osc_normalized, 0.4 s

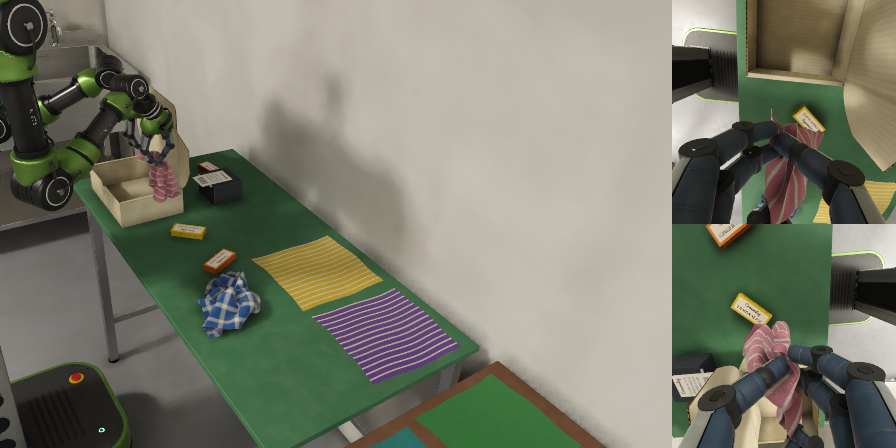R 439 -44 281, -1 7 -100, -100 -1 1, 0, tips 0 -4 145, 12 12 144, -12 7 149. L 438 64 282, 0 -7 -100, 100 1 0, 0, tips 0 0 144, 12 -14 144, -12 -9 148. Base. Camera -139 -1579 1071, 54 66 -52, 80 -59 9

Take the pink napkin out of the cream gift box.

[0.000, -0.001, 0.000, 0.000, 0.000, 0.000, 1.00, 0.000, 0.000, 0.000, 0.000, 0.000, 0.000, 0.000, 0.000, 0.000, 0.000, -0.001, 0.000, 0.000, 0.000, 0.000, 1.00, 0.000, 0.000, 0.000, 0.000, 0.000, 0.000, 0.000, 0.000, 0.000, 0.004, -0.727, 0.000]
